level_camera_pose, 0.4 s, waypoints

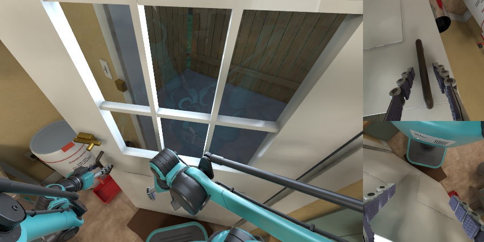R -45 644 201, 0 100 0, -98 0 -17, 116. L -383 689 345, 13 64 75, -98 0 17, 45. Camera 1670, 0 73 68, 100 0 0
R489661300500600500402500483116 L404672336513564575402500517045

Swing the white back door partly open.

L402666319514564575402500517104
